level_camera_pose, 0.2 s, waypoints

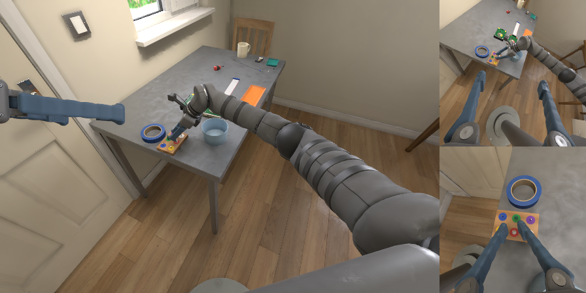R -196 559 579, -59 80 8, 13 0 99, 23. L -234 205 261, 32 66 67, 95 -22 -24, 124. Camera 625, 0 74 67, 100 0 0
R451640395441580508513500599023 L442551315532566567595478476124

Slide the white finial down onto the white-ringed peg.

R451644395
